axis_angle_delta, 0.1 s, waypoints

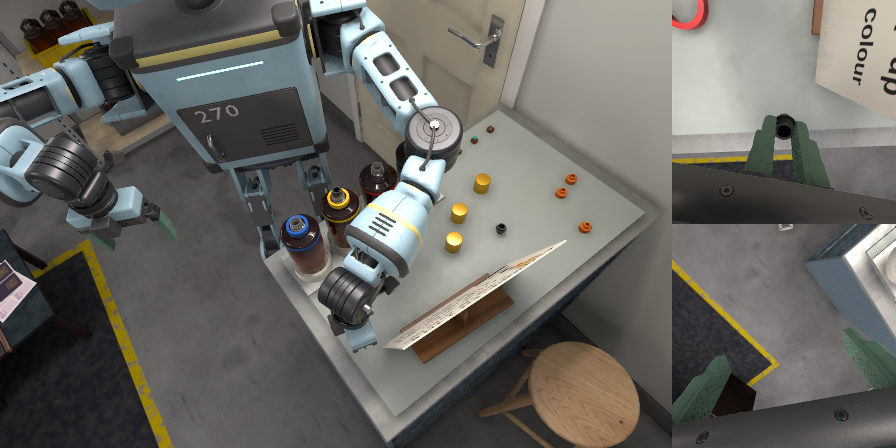R 379 -197 287, 0 0 -100, 0 100 0, 110. L 561 170 78, 0 0 -100, 98 21 0, 17. Base. Camera 811 207 910, -53 -5 -85, 13 98 -14

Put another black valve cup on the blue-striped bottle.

right position: 0.0 0.0 0.0; rotation: 0.38 -0.88 0.27 0.1
left position: -7.9 -3.3 10.7; rotation: -0.01 0.00 1.00 17.4; gripper: 0.0
base: 0.0 0.0 0.0
